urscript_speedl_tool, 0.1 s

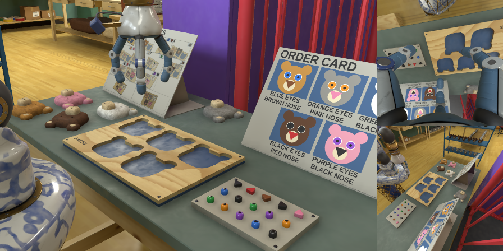R -96 223 789, 0 100 -2, -8 2 100, 94, tips 0 -59 147, 46 27 147, -46 27 147. Base. Camera 488, 0 38 92, 100 0 0

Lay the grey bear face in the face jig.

speedl(in_tool([0.093, 0.192, 0.176, 0.00, 0.03, 1.46]), a=5)
rq_move(120)
set_thumb([0.000, 0.025, 0.000])
set_index([-0.032, -0.016, 0.000])
set_middle([0.032, -0.016, 0.000])
set_base([0.000, 0.000, 0.00])
